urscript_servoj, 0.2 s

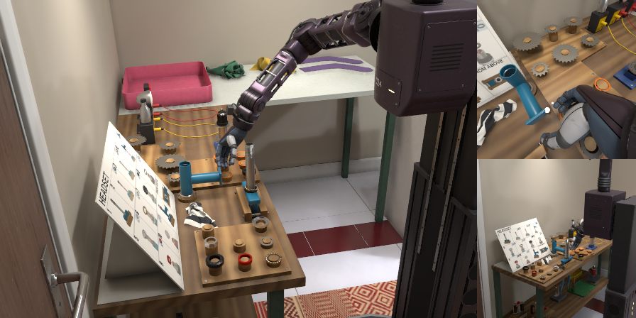R joints 36 74 -75 95 52 -28 114, 435 -341 890, 22 64 -74, 49 -73 -48, 47, tips 13 10 104, 17 70 105, 3 70 105, -10 70 102, -24 72 92. Torso joints 799. Base. Camera 611 913 1557, -15 -88 -46, -98 19 -4
servoj([0.6199, 1.2847, -1.3125, 1.6604, 0.9057, -0.4938, 1.9810])
rq_move(106)
set_thumb([0.013, 0.010, 0.104])
set_index([0.017, 0.070, 0.105])
set_middle([0.003, 0.070, 0.105])
set_ring([-0.010, 0.070, 0.102])
set_little([-0.024, 0.072, 0.092])
set_torso([0.799])
set_base([0.000, 0.000, 0.0000])

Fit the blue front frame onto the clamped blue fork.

servoj([0.7468, 1.1739, -1.3199, 1.4872, 1.2197, -0.6762, 1.8050])
rq_move(105)
set_thumb([0.013, 0.009, 0.104])
set_index([0.018, 0.069, 0.105])
set_middle([0.003, 0.069, 0.105])
